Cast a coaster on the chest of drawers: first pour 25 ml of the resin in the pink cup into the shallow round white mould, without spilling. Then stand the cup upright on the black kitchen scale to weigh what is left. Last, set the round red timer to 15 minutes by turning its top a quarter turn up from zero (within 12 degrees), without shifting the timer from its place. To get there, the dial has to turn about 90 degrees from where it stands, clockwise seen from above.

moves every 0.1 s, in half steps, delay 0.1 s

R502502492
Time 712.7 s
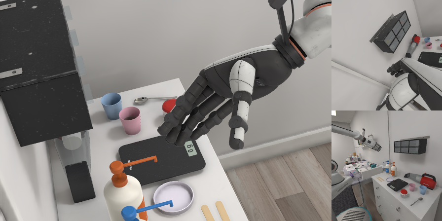C540 R494663416451539422430535562136t521485675i530648677m506649678r482650673l460647646e648615479

hold
Ri501500500m501500500r500485502l500497502
Ri503500500m502500500r501441491l502469509
Rm503500500r502417458l509424494
Ri502501500r503434425l510416453
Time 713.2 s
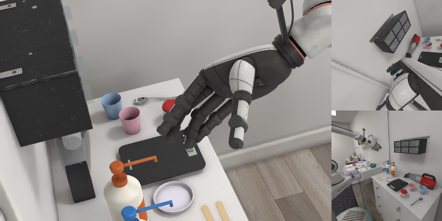C540 R494663416451539422430535562136t521485675i533648677m508649678r483585658l464604654e648615478

Rr502472437l506450436
Rr501496470l501488454
Rr501500493l500502481
Ri501499500r500500497l501501493
R500510500503504499500t500506502i501494501m500494500l501501496
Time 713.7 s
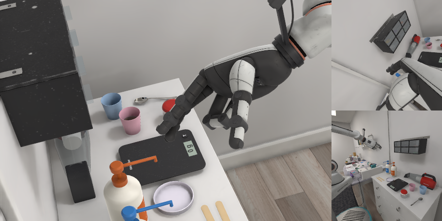C540 R494663416451539422430535562136t521484675i533648677m509649678r486557596l469555587e648615478

R497518514504508497500t500511501i500490500m500488500
R490530533504512496500t500511501i500494499m500488500
R486540551505518494500t500511500i500496498m500488500
R480550566509522491500t500511500i500493499m500488500
R479554574509524491500t500511500i500489500m500489500
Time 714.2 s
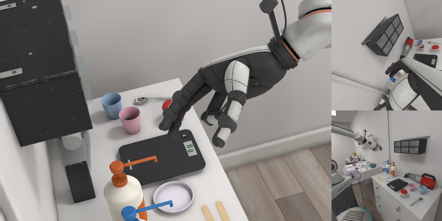C540 R490671429444546431440535572108t522502677i533632678m509630678r486557594l470555585e646614477

R477556578509526491500t500504500i500496500m500495500
R476558580510526489500t500504500i500496500m500497500
R474556579512526490500t500502500i500499500
R474556579512528490500t500509500i500496500m500495499r500501497l500501497
R476556580509528491500t499500500i501500500m500499500r500501500l501500500
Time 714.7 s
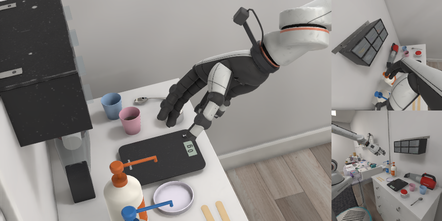C540 R483687452435556449460533586091t522510677i533624678m509622678r486557593l470556584e638612472

R476556580509528491500t500506500i500496500m500497500r500500499l501500499
R473556581512528490500t500498500i500499500m500502501r500500502l500500501
R474556579512526490500t500498500m500502500l500500501
R474556579511526492500i500501500
R475558581511528492500
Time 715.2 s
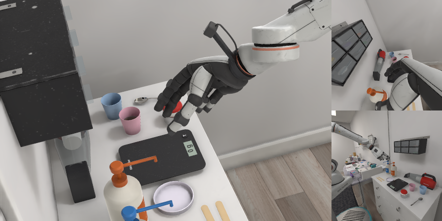C540 R476700473432565467481528594090t521511677i534622678m509623678r486557594l470556585e627611470

R473556581511528492500
R472556582510528489500
R471554580510526489500
R472554578511526492500
R472558582511528492500
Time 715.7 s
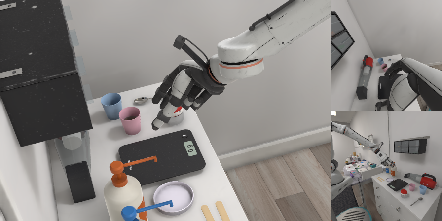C540 R468717499433574491508520598091t521510677i534623678m509623678r486557594l470556585e602614470

R471556580511526492500
R470556581512526490500
R471556580512526490500
R472558582511528492500
R471556580511526492500
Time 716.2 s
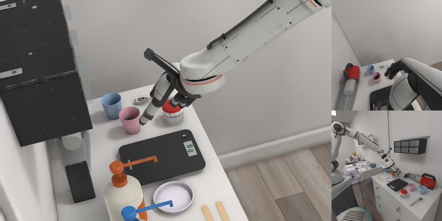C540 R461732523441580512532510594091t521510677i534623678m509623678r486557594l470556585e579624473

R472552578511524492500
R473550572511522492500
R479540556507518495500
R485530539506514496500
R492514521505508498500
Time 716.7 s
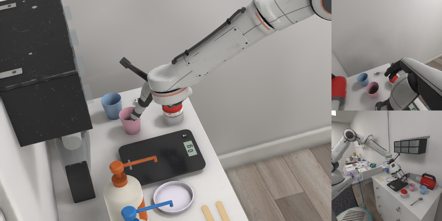C540 R455744542450582527549501587091t521510677i534623678m509623678r486557594l470556585e562637478

R499506506
hold
hold
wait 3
R501502494
hold
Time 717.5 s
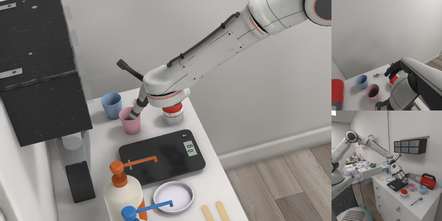C540 R455745543450582529550500587091t521510677i534623678m509623678r486557594l470556585e561639478

hold
hold
R492512503t500502500i500497500m500497500
R484526510t500504500i500496500m500495500
R475544519i500496500m500495500
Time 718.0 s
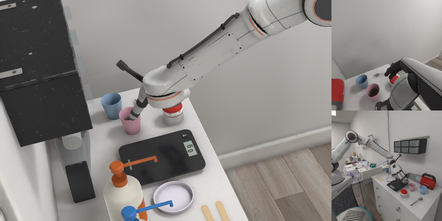C540 R454745543450582529550500587090t521510677i534622678m509623678r486557594l470556585e560639479

R469552522t500504500i500495500m500495500
R466554523t500503500
R466554523t500506500i500495500m500495500
R471546517t500510500i500491500m500491500
R478540513t500511500i500488500m500488500
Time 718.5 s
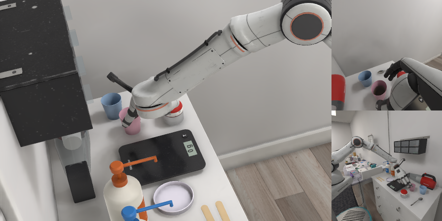C540 R445760550451582529550500587074t521518677i534614678m509614678r486557594l470556585e549655483

R483528507t500510500i500488500m500488500
R489520504t500510500i500487500m500488500
R496510500t500499500i500498500m500493500
R499504497t500503499i499498499m500502500r500500499l501500499
Rt501509498i499497498m500502499r500500496l501500496
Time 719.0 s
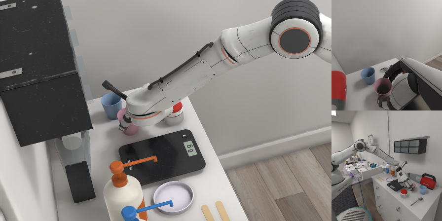C540 R441766552450582529550500587053t521525677i534602679m509598678r486557594l470556585e546660484

Rt501512498i499495499m500500499
Rt501510499m500498499r500500496l501501496
Rt501511499i499491499m500495499r500500496l501501496
Rr500501496
Ri499490498m500495499r500501496l500501497
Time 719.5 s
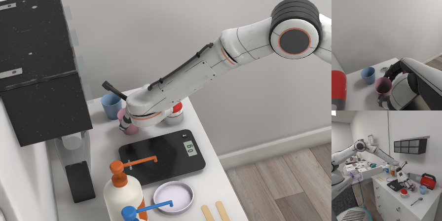C540 R441766552450582529550500587051t521529677i534603678m509600677r486557588l470556579e546660484

Rm500496499r500501496l500501497
hold
Rt501512498i499492499r500501496l500501497
hold
R502498496
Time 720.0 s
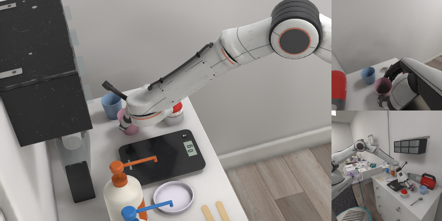C540 R441766552450582529550500587050t521529677i534602678m509598677r486558581l469558574e546660484

R505486489r499502499l500501499
R512472481500498500500
R520458465500496500500
R529452452500494500500
R538464436500492500500
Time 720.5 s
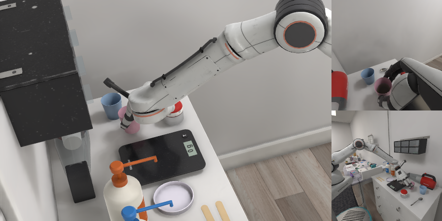C540 R443761548450582528549500587050t521529677i534602678m509599677r486560580l469560573e549654482

R546482422500490500500
R549498415500488500500
R549502415500488500500
R551504416499488497500
R551502411499488497500
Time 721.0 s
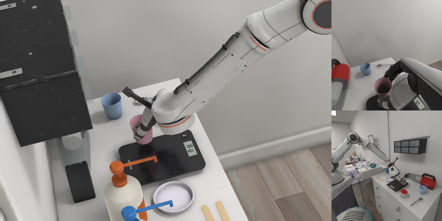C540 R456756526446581523539500592050t521529677i534602678m509599677r486560580l469560573e561637472

R550502413500490500500
R550504413498490499500
R549504415496488494500
R545502419494488490500
R544502421489488486500
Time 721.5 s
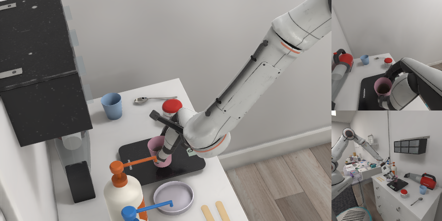C540 R468756505446582517530500595050t521529677i534602678m509599677r486560580l469560573e569631465

R541502427487490482500
R535502435485490477500
R527504446483492476500
R521504453481492475500
R520502456483494476500
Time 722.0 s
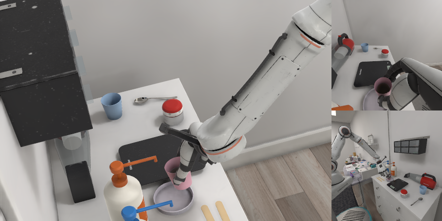C540 R480757485461592501522508597050t521529677i534602678m509599677r486560580l469560573e577625461

R515500465487494482500
R511502474491496487500
R504500487495498493500
hold
hold
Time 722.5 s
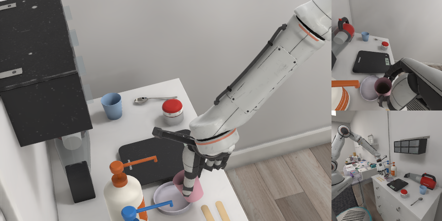C540 R484757478473596492520514597050t521529677i534602678m509599677r486560580l469560573e578625461

R501502498
hold
hold
R501502498
R502502501
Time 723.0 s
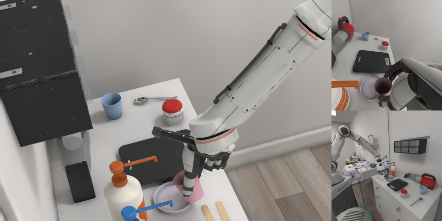C540 R484758478473596492520514597050t521529677i534602678m509599677r486560580l469560573e578625461

hold
hold
hold
R499500497498500495500
R497500496495500488500
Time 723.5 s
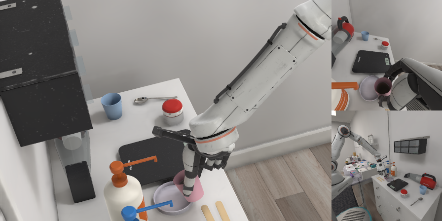C540 R484758479473596491520514597050t521529677i534602678m509599677r486560580l469560573e577625462

R496500500491500482500
R495500502487498478500
R492500503483498476500
R492502503483500476500
R492502503484500474500
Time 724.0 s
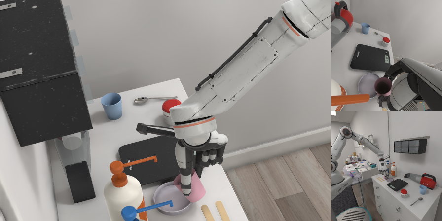C540 R483758479489598482522520595050t521529677i534602678m509599677r486560580l469560573e572628464

R493504501486500475500
R492506503486500475500
R492508503483500476500
R491510504483500476500
R491510504485498477500
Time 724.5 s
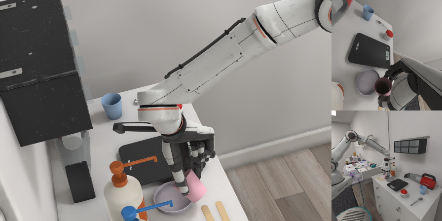C540 R482759479514593466530529591050t521529677i534602678m509599677r486560580l469560573e559640469

R492510503487498478500
R495510502488500483500
R497508501491500487500
R498504499495500493500
R498504499497500496500
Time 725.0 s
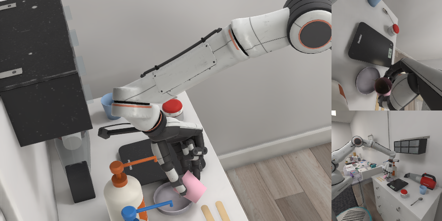C540 R481760480529585457534533588050t521529677i534602678m509599677r486560580l469560573e551650472

R500504500497500496500
R500504500497500496500
R499502497497500496500
hold
R501502498499500497500
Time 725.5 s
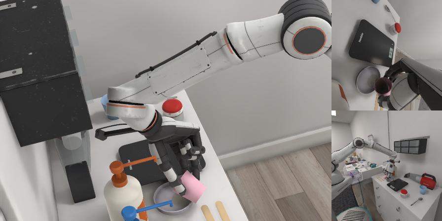C540 R481760480532583454536534587050t521529677i534602678m509599677r486560580l469560573e549653473

hold
R500502500
hold
hold
hold
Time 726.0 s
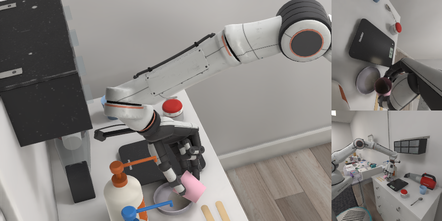C540 R481761481533582454536534587050t521529677i534602678m509599677r486560580l469560573e548654473

hold
hold
hold
hold
Rt502511498r500501499
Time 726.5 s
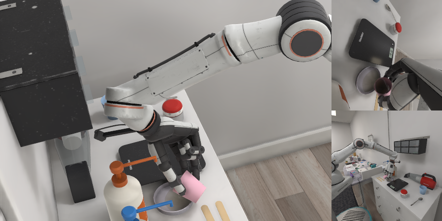C540 R481761480533582454536534587050t521529677i534602678m509599677r486560580l469560573e548654473

hold
hold
hold
R502500496
R504498496504500504500
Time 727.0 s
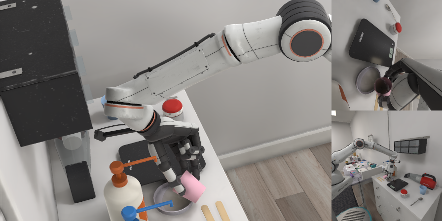C540 R481761480533582454536534587050t522529677i534602678m509599677r486561579l469560573e548654473

R508494493509500513500
R509490491513500522500
R512488490516500526500
R512490490518500527500
R512490490519500530500
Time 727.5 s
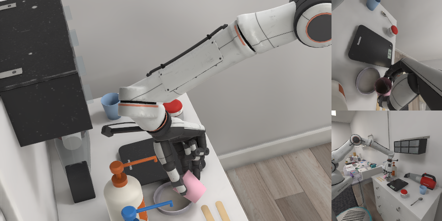C540 R482759480522590461531531590050t522529677i534602678m509598677r486561579l469560573e556643470

R512492490519500530500
R512494490520502528500
R512496490518502527500
R511496492518500527500
R510498494518500527500
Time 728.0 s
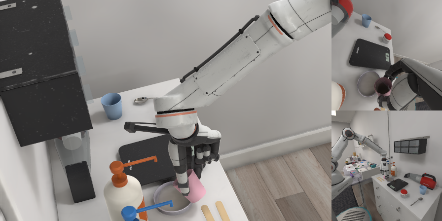C540 R483758479493597478524522595050t522528677i534602678m509598677r486561579l469560573e572629464

R509502491518500527500
R508502493515500523500
R505502494512502517500
R502502496506502510500
hold
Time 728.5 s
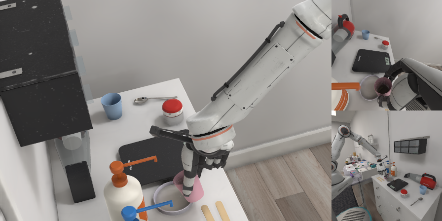C540 R484758478473596491520514597050t522528677i534602678m509598677r486561579l469560573e577625461

hold
hold
hold
R502500496
hold
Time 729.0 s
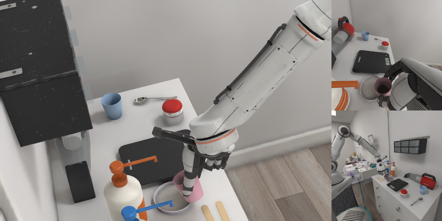C540 R484758479473596492520514597050t522528677i534602678m509598677r486561579l469560573e577625461

hold
hold
hold
hold
hold
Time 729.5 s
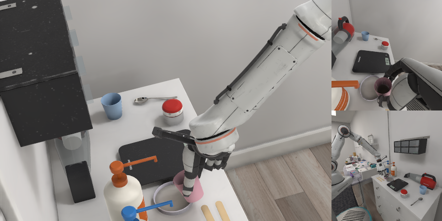C540 R484758478473596492520514597050t522528677i534602678m509598677r486561579l469560573e577625461

R492500512503500504500
R483498530505500507500
R471494548509500513500
R465492561511500519500
R461492570513500520500
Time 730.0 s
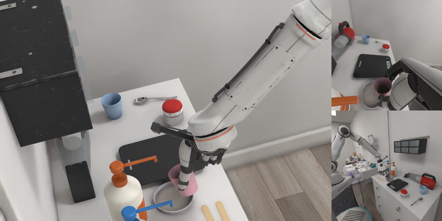C540 R479757487466594496519511598050t522528677i534602678m509598677r486561579l469560573e576626464

R455490576514500521500
R452488579515500523500t500511498
R454492578515502523500
R461504570513502520500
R465516556510500516500
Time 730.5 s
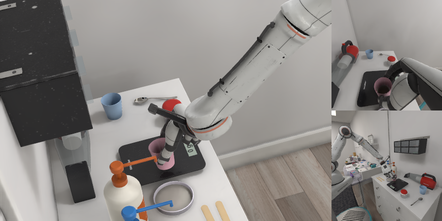C540 R466754509449586506517503598050t521528676i534602678m509598677r486561579l469560573e571629470

R476528539508500511500
R485534521505502507500
R494530508
R499520502
R501510498
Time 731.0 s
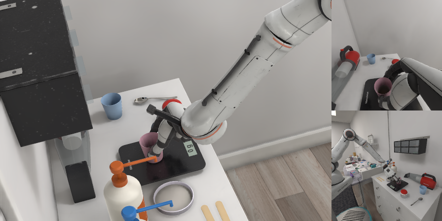C540 R460761517444582510517500599050t521528676i534602678m509598677r486561579l469560573e565634472

hold
hold
hold
hold
hold
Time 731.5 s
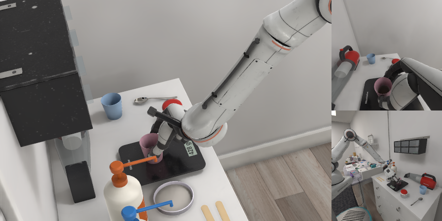C540 R460762517443582510517500598050t521528676i534602678m509598677r486561579l469560573e564634472

hold
hold
Rt501507499i500495499m500498499
R501502498t500501500i500499500m500499500
Rt500499500i500501500m500501500
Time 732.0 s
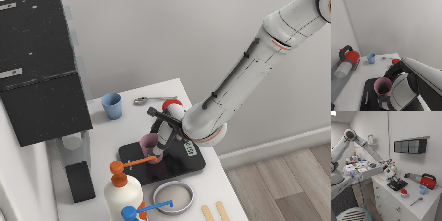C540 R460762517443582510517500598050t521528676i534602678m509598677r486561579l469560573e564634472

Rt500499500i500502500m500502500
R502500496t500499500i500502500m500503500
R502496496t500498500i500503500m500503500
R509484496t500493500i500508500m500510500r500499502l501498503
R519470494t500498500i500503500m500505500r500499505l501497504
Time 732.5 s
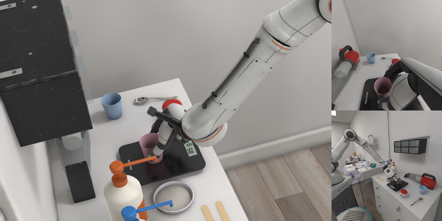C540 R461761517444582510517500598058t521525676i534606678m509602677r486561580l469559573e566633472

R531454496501498498500t500495500i500505499m500508500r500499504l501496505
R534448504501496494500t500491500i500509499m500510500r500498509l501498506
R527460522499490484500i500510500m500510500r500498507l501499505
R513482540497484474500t500496500r500501505l501500505
R506494550496480471500r500500503
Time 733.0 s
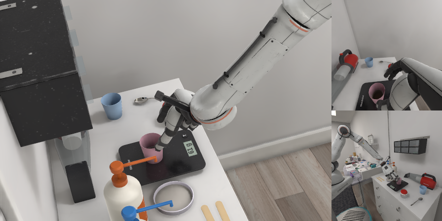C540 R468751519448585508514499599081t521514677i534617678m509617677r486558590l470555581e575626473

R505496552498478472500l500500502
R505494552499476475500r500499502
R505496552498476477500l500500501
R507500553497474479500
R507500553499472479500
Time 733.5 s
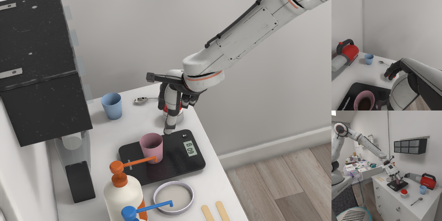C540 R470750533470595496493502600083t521514677i534619678m509618677r486557593l469555584e577626481

R508498555502472483500
R509498554503470486500
R511500555502468487500
R510500556505466489500
R512504557508466493500
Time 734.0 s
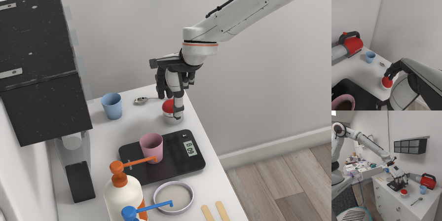C540 R473750548488599490466506594083t521514677i534619678m509618677r486557594l469555585e577627489

R511508555510468494500
R512514548512470495500
R509514540511474496500
R508512529509482500500
R505510521506488501500
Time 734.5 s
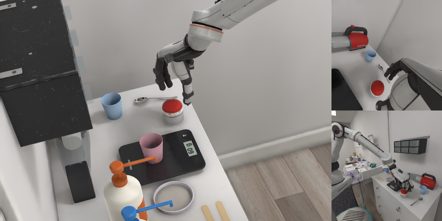C540 R476753564498600496439502579083t521514677i534619678m509618677r486557594l469555585e577630497

R504506506504494500500
R503502499
hold
hold
hold
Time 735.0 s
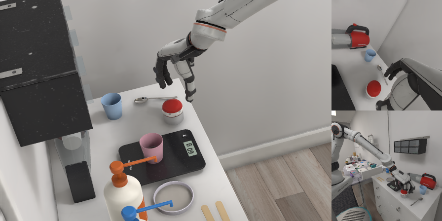C540 R477753566497600498436500576083t521514677i534619678m509618677r486557594l469555585e577630498

hold
hold
R501500494500500500500
hold
R501502494
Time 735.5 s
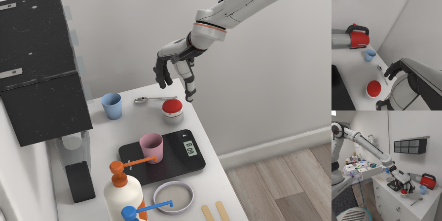C540 R477753566497600498436500576083t521514677i534619678m509618677r486557594l469555585e577630498

hold
hold
R493506487t501501500
R484512479t501506500i499498500m500498500r500500499l501501499
R480524472t500502500r500499500l501500500
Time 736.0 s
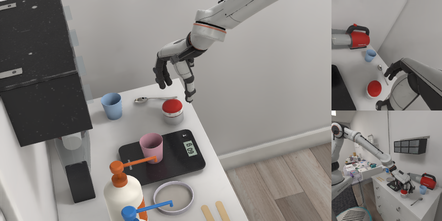C540 R476754565497600498436500576083t521514677i534619678m509618677r486557594l469555585e577630498

R482534473t500503500i500498500
R489538481t500511499i500494499m500494499r500500497l500500498
R496538491t500504500i500496500m500496500r500501500l500501500
R500530496t500507500i500492500m500492501r500500501l500500501
R503522495t500509500i500489500m500489501
